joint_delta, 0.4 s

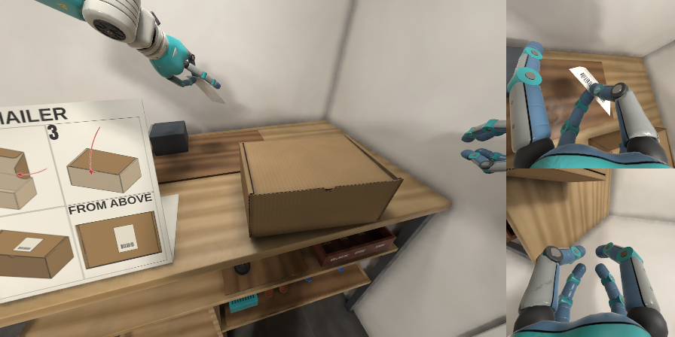R joints 24 37 -23 103 40 -46 49, 573 -205 997, 74 46 -49, 67 -41 62, 23, tips 0 -18 123, 18 0 123, 0 18 123, -18 0 124. L joints 75 80 -94 107 -151 40 77, 589 403 1057, 80 5 -60, 60 -14 79, 0, tips 0 7 122, 76 0 122, 0 -2 121, -76 0 122. Torso joints 544. Base. Head 24 36. Camera 156 35 1154, 74 33 -59, 41 -91 0

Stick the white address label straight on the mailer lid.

R500500501501500498501499t500500500i500500500m500500500r500500500 L574344511549585813646500t500492496i500500500m500507496r501500500 T499 B500500500
